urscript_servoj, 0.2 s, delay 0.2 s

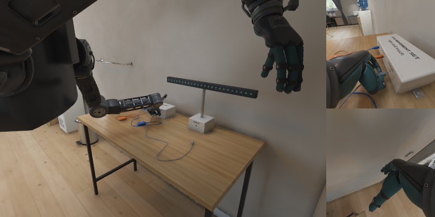R joints 127 5 -131 61 -66 103 -44, 619 -144 449, 8 6 -99, -13 -99 -7, 96, tips 15 -12 123, 21 106 124, 4 106 125, -13 107 122. L joints -3 27 20 85 -18 -83 124, 393 690 31, 37 32 -87, 66 -75 1, 1, tips 18 -34 106, 19 -55 109, 6 -45 62, -10 -43 55. Torso joints 402. Base. Camera 311 -525 523, 10 94 -34, 99 -10 0
servoj([2.2100, 0.0851, -2.2871, 1.0585, -1.1490, 1.8046, -0.7710]) # right
rq_move(0) # right
set_thumb([0.015, -0.012, 0.123]) # right
set_index([0.021, 0.106, 0.124]) # right
set_middle([0.004, 0.106, 0.125]) # right
set_ring([-0.013, 0.107, 0.122]) # right
servoj([-0.0531, 0.4788, 0.3482, 1.4845, -0.3134, -1.4455, 2.1643]) # left
rq_move(251) # left
set_thumb([0.018, -0.034, 0.106]) # left
set_index([0.019, -0.055, 0.109]) # left
set_middle([0.006, -0.045, 0.062]) # left
set_ring([-0.010, -0.043, 0.055]) # left
set_torso([0.402])
set_base([0.000, 0.000, 0.0000])

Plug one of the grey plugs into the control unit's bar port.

servoj([-0.0390, 0.4857, 0.3487, 1.4595, -0.3116, -1.4325, 2.1610]) # left
rq_move(255) # left
set_thumb([0.018, -0.036, 0.104]) # left
set_index([0.021, -0.047, 0.104]) # left
set_ring([-0.010, -0.042, 0.056]) # left
